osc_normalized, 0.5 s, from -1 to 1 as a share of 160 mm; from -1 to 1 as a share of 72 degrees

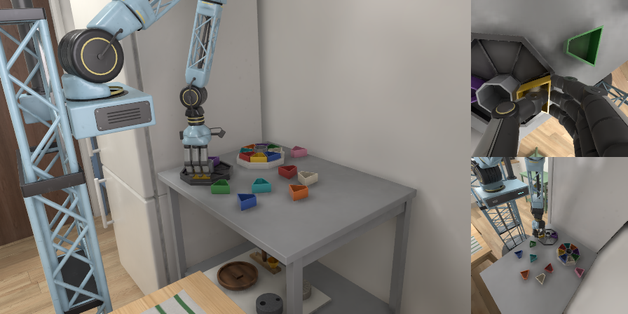R 397 135 58, -3 -5 -100, -63 -77 6, 0, tips 0 -13 176, 30 9 177, 0 8 178, -30 9 177. Camera -128 -1081 579, 46 82 -34, 86 -50 -6

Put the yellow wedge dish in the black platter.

[0.002, -0.001, -0.021, 0.000, 0.000, 0.000, 1.00, 0.000, 0.000, 0.000, 0.000, 0.000, 0.000, 0.000, 0.000, 0.000, 0.000, 0.000, 0.000]
